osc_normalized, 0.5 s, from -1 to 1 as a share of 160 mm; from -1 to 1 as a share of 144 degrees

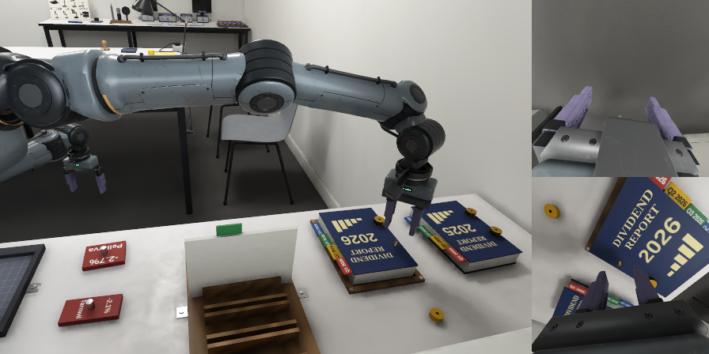R 128 -903 849, 0 -7 -100, 50 86 -6, 44. L 490 44 635, 0 0 -100, 0 -100 0, 94. Base. Camera -473 -604 1310, 86 1 -52, 5 -100 5

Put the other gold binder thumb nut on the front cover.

[-0.449, -0.115, 0.016, -0.019, 0.039, 0.348, 0.07, 0.000, 0.000, 0.000, 0.000, 0.000, 0.000, -1.00, 0.000, 0.000, 0.000]
